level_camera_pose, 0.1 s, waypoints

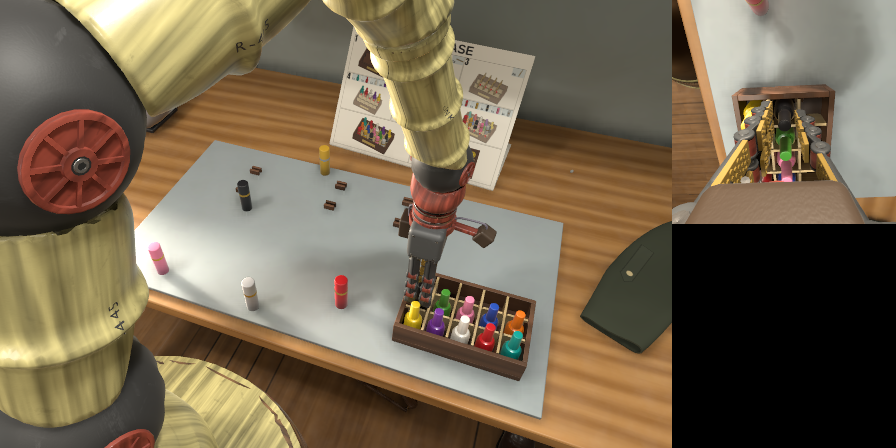R 139 727 547, 0 100 0, 36 0 93, 27. Base. Camera 820, -1 72 69, 100 1 0
R535682387500600500536500593027 B500500500

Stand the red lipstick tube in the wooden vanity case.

R534677387501600500536500593027
